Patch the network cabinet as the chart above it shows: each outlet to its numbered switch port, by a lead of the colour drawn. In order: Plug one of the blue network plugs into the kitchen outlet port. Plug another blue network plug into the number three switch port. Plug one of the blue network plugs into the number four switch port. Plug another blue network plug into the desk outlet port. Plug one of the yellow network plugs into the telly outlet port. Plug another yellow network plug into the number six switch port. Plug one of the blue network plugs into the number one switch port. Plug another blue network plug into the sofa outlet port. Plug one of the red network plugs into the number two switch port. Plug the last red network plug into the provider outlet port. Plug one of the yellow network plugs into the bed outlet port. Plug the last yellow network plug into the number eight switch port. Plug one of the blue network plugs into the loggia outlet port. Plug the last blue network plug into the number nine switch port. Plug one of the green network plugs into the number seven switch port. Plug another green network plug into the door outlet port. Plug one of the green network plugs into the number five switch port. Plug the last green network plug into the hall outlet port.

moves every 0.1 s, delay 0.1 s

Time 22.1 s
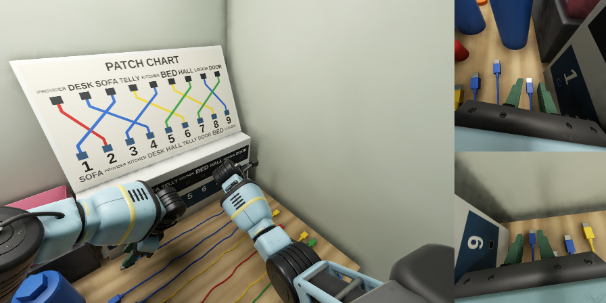C534 R527640390549574546569499428028e537609296 L429639321437574477465500594031e427559278 E478534

hold
R500501500 L500501500
R500506500 L500506500
R500511501 L499511501
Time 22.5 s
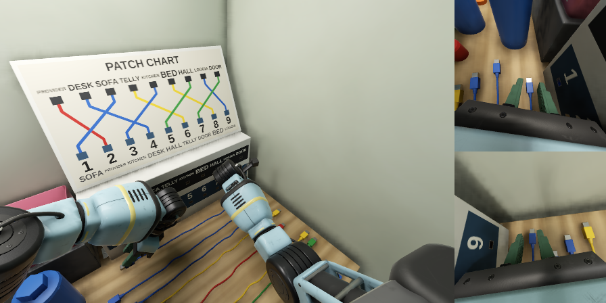C534 R527641390548574546570500428028e537609296 L429639321437574477466500594031e427559278 E478534

R501514501 L499514502
R501514501 L499513502
R501514500 L500513501
R500512500 L500512501
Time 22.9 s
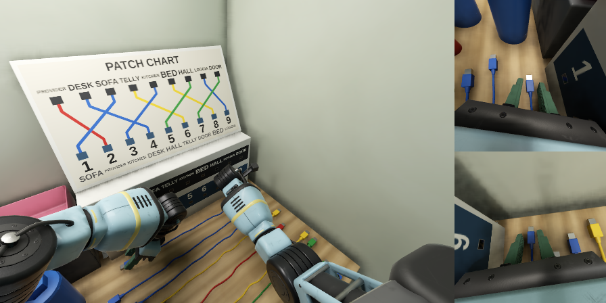C534 R528647390548574546570500428028e537609296 L428645321437574477466500594031e429563278 E478534

R500508500 L500508500e501510498
Le498505499
R500500500
hold
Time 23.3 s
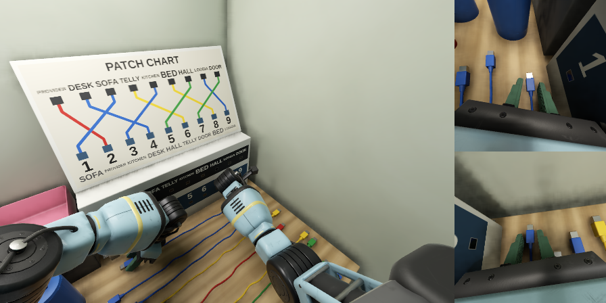C534 R528650390548574547570500428028e537609296 L428648322437574477466500594031e430567277 E478534

R500500500500500500472 L500500501500500500470
hold
L500500500
hold
